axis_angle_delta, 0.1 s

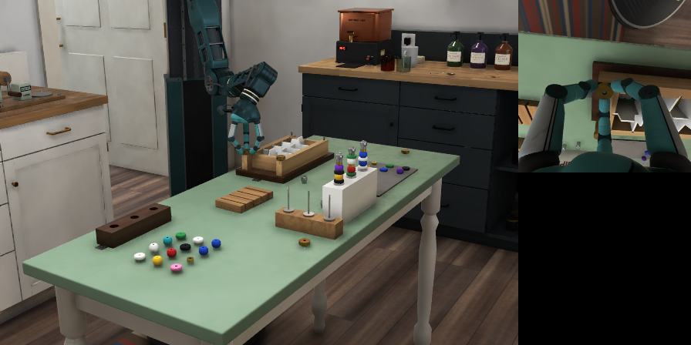R 454 104 82, 1 -1 -100, -33 95 -1, 24, tips 0 -21 151, 17 10 152, -17 10 152. Base. Camera 2440 -279 644, -93 20 -30, 21 98 -2

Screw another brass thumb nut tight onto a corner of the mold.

position: 0.0 0.0 0.0; rotation: 0.15 0.09 -0.98 1.1; thumb: 0.0 0.0 0.0; index: 0.0 0.0 0.0; middle: 0.0 -0.1 0.0
base: 0.0 0.0 0.0
